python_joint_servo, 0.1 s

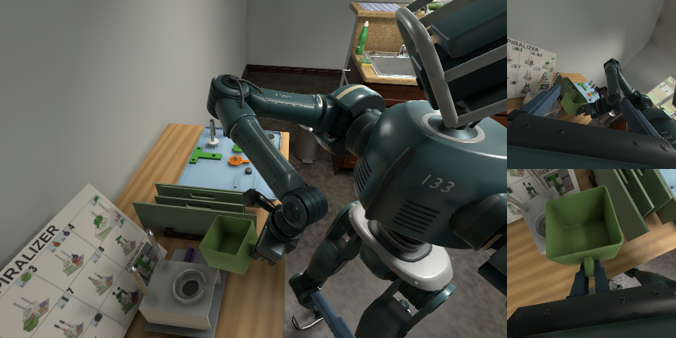R joints 106 19 -104 119 -94 95 146, 380 -84 184, 26 -30 -92, -75 -67 0, 11. L joints 57 32 -14 88 -58 86 -18, 483 134 423, -7 -99 -10, -91 2 42, 110. Torso joints 452. Base. Camera 537 190 715, -35 -66 -66, -89 46 1
right.servo_j([1.855, 0.339, -1.811, 2.076, -1.633, 1.658, 2.544])
right.gripper.move(0.011)
left.servo_j([0.991, 0.554, -0.252, 1.534, -1.016, 1.497, -0.316])
left.gripper.move(0.110)
torso.move(0.452)
base.move(0.000, 0.000, 0.000)

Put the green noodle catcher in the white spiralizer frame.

right.servo_j([1.828, 0.174, -1.791, 2.045, -1.638, 1.651, 2.563])
right.gripper.move(0.000)
left.servo_j([0.990, 0.554, -0.252, 1.533, -1.016, 1.497, -0.317])
